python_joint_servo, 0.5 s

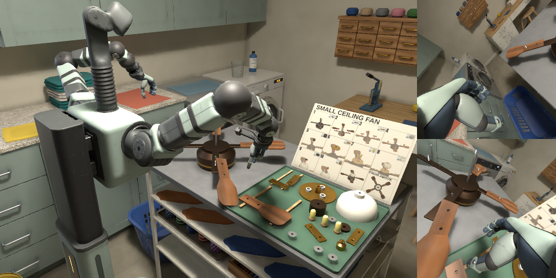R joints 162 49 2 114 20 -28 -54, 436 -290 149, -26 17 -95, 88 45 -16, 58, tips 13 4 105, 20 74 105, 5 75 105, -8 34 55. L joints 170 62 44 123 79 -9 -28, 426 330 283, 0 0 -100, -99 -17 0, 48, tips 13 -9 104, 17 -70 106, 4 -70 105, -10 -71 103. Torso joints 728. Base. Camera -377 -911 712, 63 65 -42, 72 -70 -1
right.servo_j([2.821, 0.861, 0.039, 1.995, 0.342, -0.486, -0.942])
right.gripper.move(0.058)
right.move_thumb(0.013, 0.004, 0.105)
right.move_index(0.020, 0.074, 0.105)
right.move_middle(0.005, 0.075, 0.105)
right.move_ring(-0.008, 0.034, 0.055)
left.servo_j([2.966, 1.081, 0.760, 2.149, 1.372, -0.150, -0.492])
left.gripper.move(0.048)
left.move_thumb(0.013, -0.009, 0.104)
left.move_index(0.017, -0.070, 0.106)
left.move_middle(0.004, -0.070, 0.105)
left.move_ring(-0.010, -0.071, 0.103)
torso.move(0.728)
base.move(0.000, 0.000, 0.000)

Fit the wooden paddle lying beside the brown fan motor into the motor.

right.servo_j([2.958, 0.958, 0.006, 2.191, 0.438, -0.284, -0.578])
right.move_thumb(0.012, 0.004, 0.105)
right.move_middle(0.005, 0.074, 0.105)
left.servo_j([2.965, 1.080, 0.760, 2.149, 1.371, -0.149, -0.491])
left.move_index(0.018, -0.070, 0.105)
left.move_middle(0.003, -0.070, 0.106)
